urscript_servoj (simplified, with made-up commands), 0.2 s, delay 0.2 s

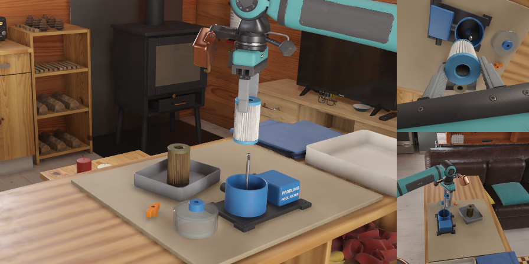R joints -7 -1 85 0 96 -6, 629 70 259, 0 -1 -100, -22 98 -1, 54. Camera 60 1127 584, 52 -79 -31, -83 -56 4
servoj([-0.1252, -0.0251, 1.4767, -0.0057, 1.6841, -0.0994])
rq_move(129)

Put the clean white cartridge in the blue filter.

servoj([-0.1663, -0.0570, 1.5195, -0.0009, 1.6768, -0.0572])
rq_move(153)
